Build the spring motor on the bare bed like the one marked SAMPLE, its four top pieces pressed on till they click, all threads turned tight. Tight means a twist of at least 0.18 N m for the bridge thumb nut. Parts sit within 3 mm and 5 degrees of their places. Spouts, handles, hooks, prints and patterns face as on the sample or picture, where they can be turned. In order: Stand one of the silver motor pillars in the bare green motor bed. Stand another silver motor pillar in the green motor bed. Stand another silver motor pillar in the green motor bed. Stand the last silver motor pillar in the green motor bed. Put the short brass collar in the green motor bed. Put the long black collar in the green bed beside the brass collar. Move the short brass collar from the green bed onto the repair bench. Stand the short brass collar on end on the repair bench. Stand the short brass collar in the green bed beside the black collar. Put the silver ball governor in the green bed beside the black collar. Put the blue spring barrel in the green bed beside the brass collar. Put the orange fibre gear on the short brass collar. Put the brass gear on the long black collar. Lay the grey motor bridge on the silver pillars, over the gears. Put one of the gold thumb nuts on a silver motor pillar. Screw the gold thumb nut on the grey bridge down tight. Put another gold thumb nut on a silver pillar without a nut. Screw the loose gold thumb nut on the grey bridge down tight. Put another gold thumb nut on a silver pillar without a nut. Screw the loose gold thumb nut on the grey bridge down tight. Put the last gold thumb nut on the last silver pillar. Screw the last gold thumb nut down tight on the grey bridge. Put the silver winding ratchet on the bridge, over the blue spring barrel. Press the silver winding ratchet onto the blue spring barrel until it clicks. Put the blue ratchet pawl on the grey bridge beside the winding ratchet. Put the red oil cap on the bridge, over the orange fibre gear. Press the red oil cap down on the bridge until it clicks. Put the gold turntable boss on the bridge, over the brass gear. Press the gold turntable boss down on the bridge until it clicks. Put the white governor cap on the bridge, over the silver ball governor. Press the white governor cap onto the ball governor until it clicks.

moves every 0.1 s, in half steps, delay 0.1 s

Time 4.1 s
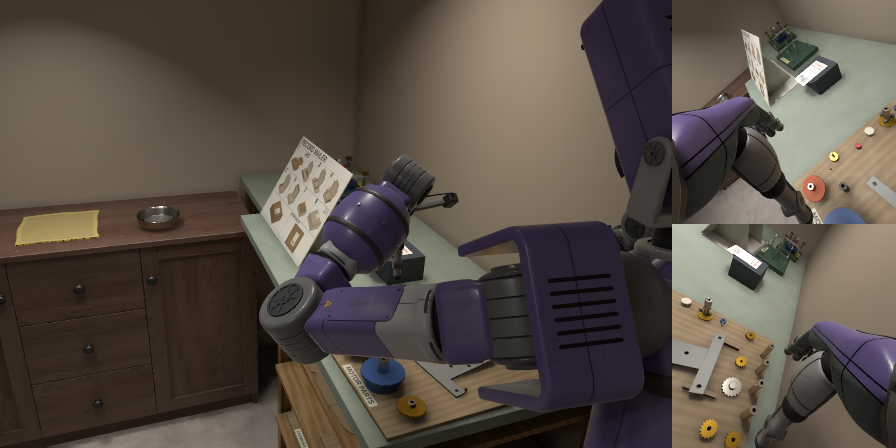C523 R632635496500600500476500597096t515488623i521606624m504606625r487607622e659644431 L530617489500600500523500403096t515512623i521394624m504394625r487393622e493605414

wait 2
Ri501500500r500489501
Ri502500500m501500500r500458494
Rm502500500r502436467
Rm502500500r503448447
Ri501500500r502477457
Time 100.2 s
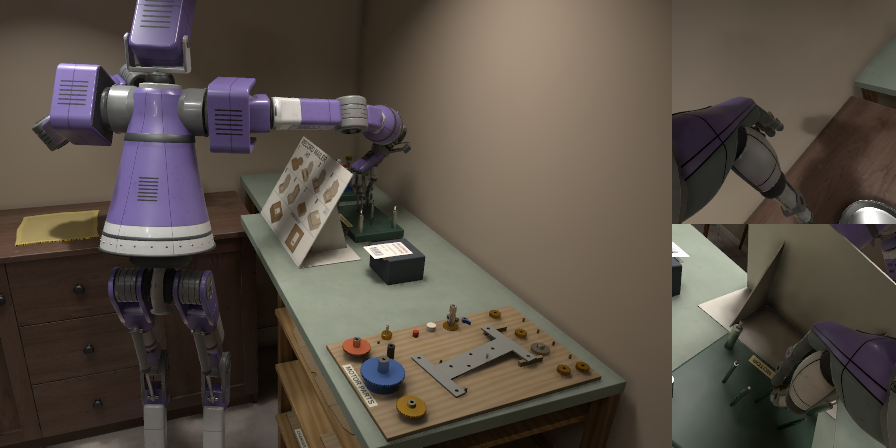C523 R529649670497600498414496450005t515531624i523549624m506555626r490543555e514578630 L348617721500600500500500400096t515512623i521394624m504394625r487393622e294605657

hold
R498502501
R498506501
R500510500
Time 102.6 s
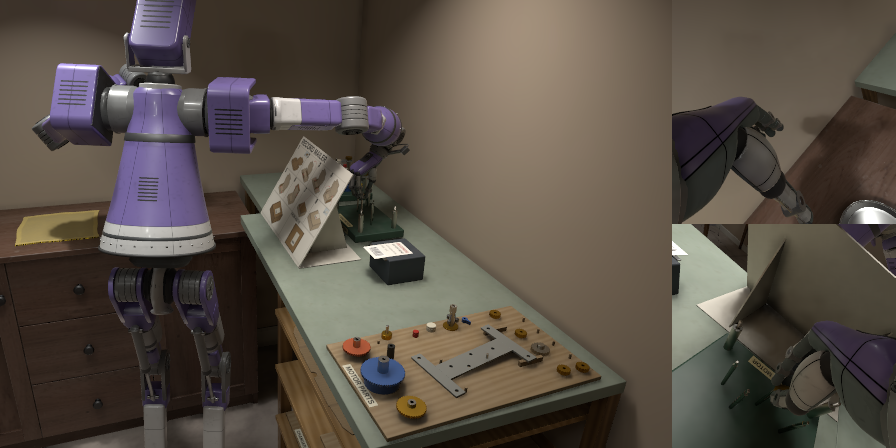C523 R528650669497600498413496450006t515531624i523550624m506554626r490543555e515578629 L348617721500600500500500400096t515512623i521394624m504394625r487393622e294605657

R499500498
hold
R502500499
R503500501
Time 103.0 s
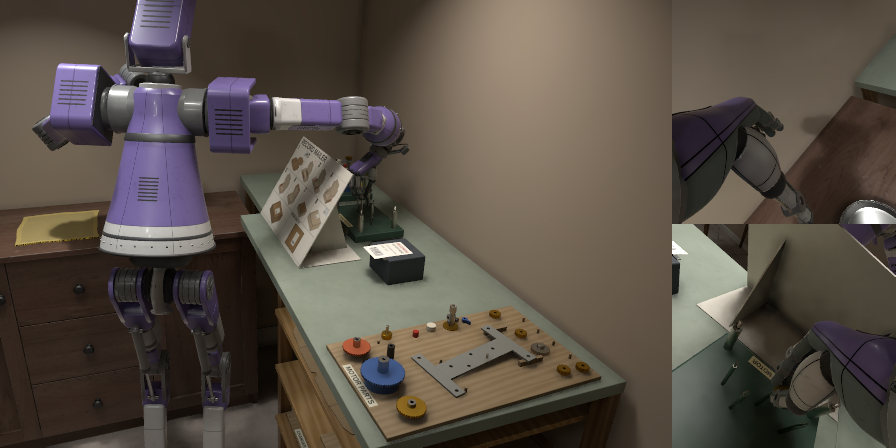C523 R528650669497600498413497450006t515531624i523550624m506554626r490543555e515578627 L348617721500600500500500400096t515512623i521394624m504394625r487393622e294605657

R504500502
R500500504
R498500504
R497500502i499498499
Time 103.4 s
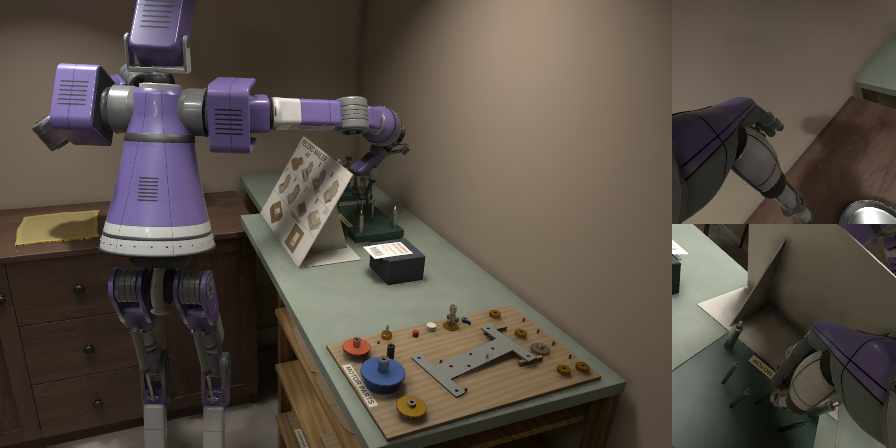C523 R528650669497600498413497450006t515531624i523550624m506555626r490543555e515578628 L348617721500600500500500400096t515512623i521394624m504394625r487393622e294605657

R496500500
R497504499
R500508500501498497500
R500508500502498496500
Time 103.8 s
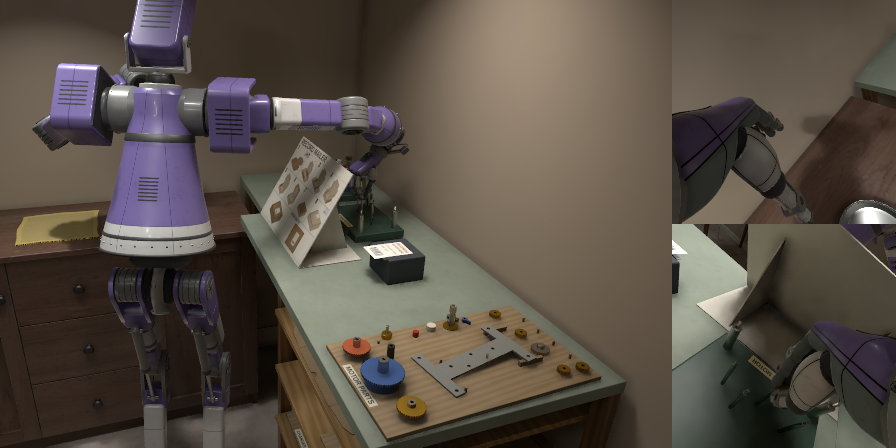C523 R528651669498600498413497450006t515531624i522549623m506554626r490543555e515578628 L348617721500600500500500400096t515512623i521394624m504394625r487393622e294605657

R498500501500500500500
hold
hold
hold
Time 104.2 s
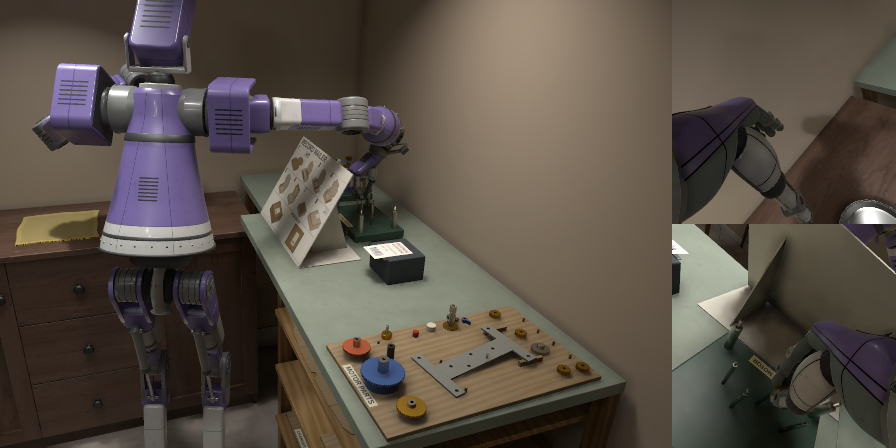C523 R528651669498600498414498450006t515531624i522549623m506554626r490543555e515578627 L348618721500600500500500400096t515512623i521394624m504394625r487393622e294605657

hold
hold
hold
R499498503
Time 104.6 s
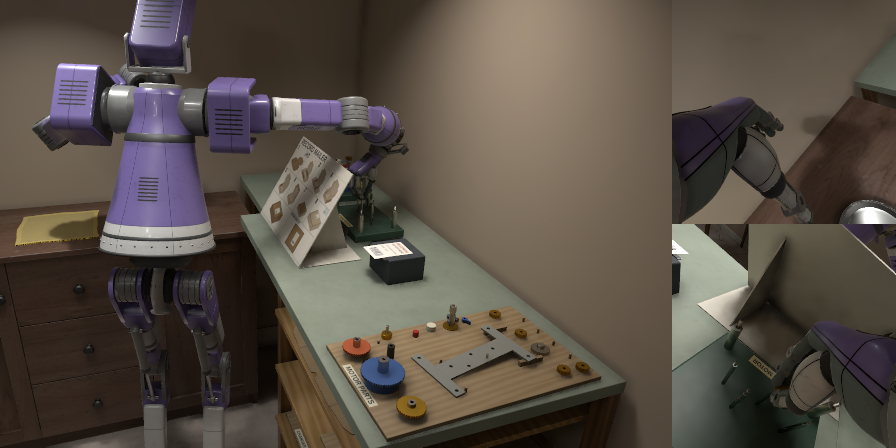C523 R528651669498600498414498450006t515531624i522549623m506554626r490543555e515578627 L348617721500600500500500400096t515512623i521394624m504394625r487393622e294605657

R498498504
R498498504
Rt498509498i501500500
R499504503t498511497i500499500
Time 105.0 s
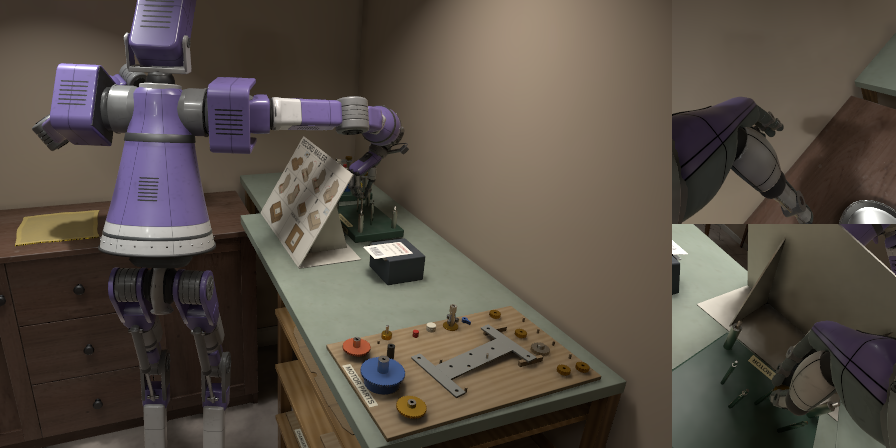C523 R528650669498600498414498450006t515531624i522549623m506554626r490543555e515578628 L348617721500600500500500400096t515512623i521394624m504394625r487393622e294605657

R499510503
R498512501
R500500500
R499498503
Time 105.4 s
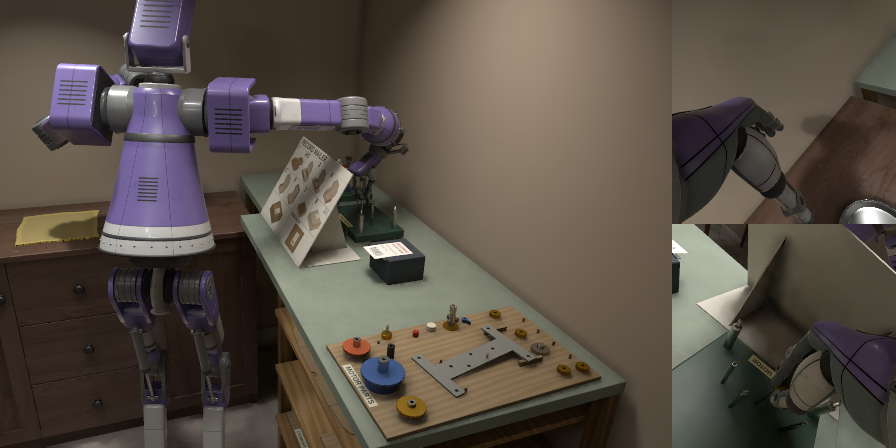C523 R528651669498600498414498450006t515530624i523550624m506554625r490543555e515578628 L348617721500600500500500400096t515512623i521394624m504394625r487393622e294605657

hold
hold
hold
hold
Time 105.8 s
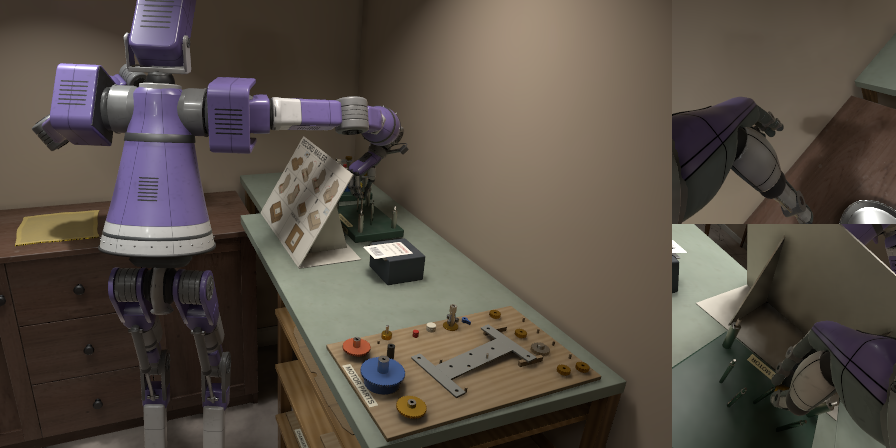C523 R528650669498600498414498450006t514530624i523550624m506554626r490543555e515578628 L348617721500600500500500400096t515512623i521394624m504394625r487393622e294605657

R503502501t500508498i500499499m499494497
R503504501
R501504502r500500501
R498502501
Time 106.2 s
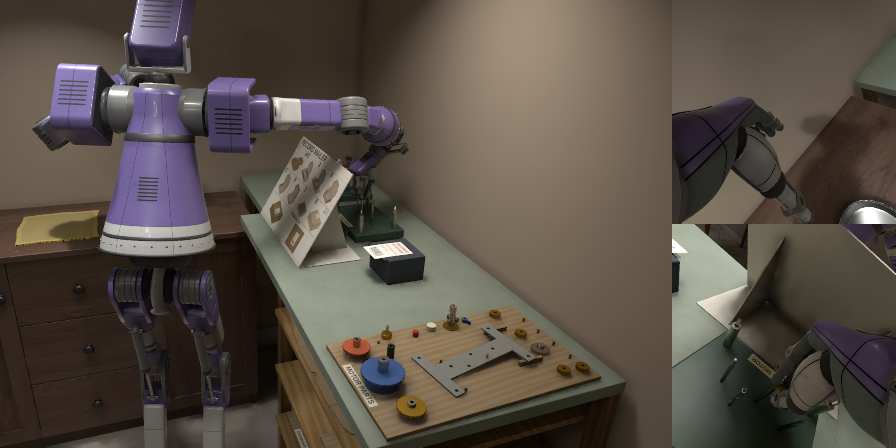C523 R528651670498600498414497450006t514530624i523550624m506554626r490543555e515578629 L348617721500600500500500400096t515512623i521394624m504394625r487393622e294605657

R497500499
R496500498
R498500497
R501500494
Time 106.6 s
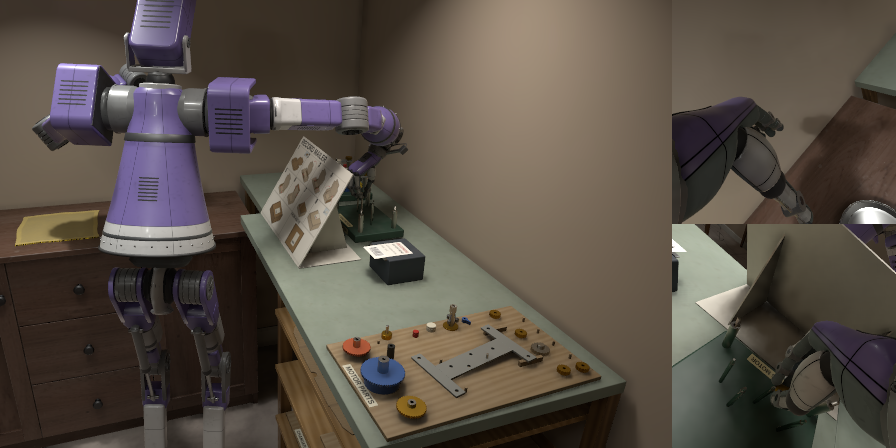C523 R527651670498600498414498450006t514530624i523550623m506554626r490543556e515578628 L348617721500600500500500400096t515512623i521394624m504394625r487393622e294605657

hold
R504502495t501510498i500500501m500493497
R503502498t502511498
R502502499500500500500t502511497m500492497
